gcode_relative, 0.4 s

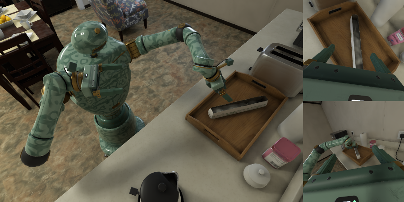R 435 -48 369, 58 81 -7, 81 -59 -1, 110. L 666 364 153, 45 46 -76, 72 -69 1, 110. Camera 852 -238 796, -48 38 -79, 68 73 -6

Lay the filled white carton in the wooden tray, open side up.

T1 G91 G1 X0.0 Y-0.1 Z0.0
T2 G91 G1 X-27.0 Y-10.1 Z24.1 A0.0 B0.2 C-4.4 S110.0
